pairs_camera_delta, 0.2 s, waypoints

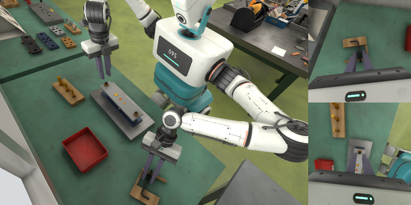R -217 -125 715, -12 63 76, 72 -47 51, 21. L -20 275 591, -31 88 35, -90 -39 18, 22. Base. Camera 647, 12 -64 -76

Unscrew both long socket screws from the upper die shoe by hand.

R: position x=+0 y=+0 z=+0 | L: position x=+2 y=-12 z=-14 | base forward=+0 left=+0 turn_left=+0.0
